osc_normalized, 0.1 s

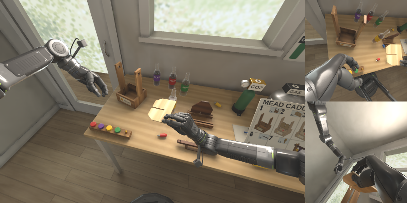R 392 -94 201, 56 82 -10, -8 17 98, 0, tips 16 40 123, 25 54 125, 6 54 125, -10 43 56, -22 42 51. L 514 182 267, -66 -44 -60, -74 26 62, 32, tips 15 -23 124, 24 -70 125, 6 -70 125, -10 -40 66, -22 -39 59. Base. Head -5 46. Camera 73 -7 656, 69 -6 -72, -9 -100 0

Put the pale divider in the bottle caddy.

[-0.002, -0.013, 0.026, 0.023, -0.033, 0.040, 1.00, 0.000, 0.000, 0.000, 0.000, 0.000, 0.000, 0.000, 0.000, 0.000, 0.000, 0.000, 0.000, 0.000, 0.000, 0.000, -0.002, -0.078, -0.017, -0.027, 0.095, 0.066, 0.34, 0.000, 0.000, 0.000, 0.000, 0.000, 0.000, 0.000, 0.000, 0.000, 0.000, 0.000, 0.000, 0.000, 0.000, 0.000, 0.000, 0.000, 0.000, 0.000, 0.000]
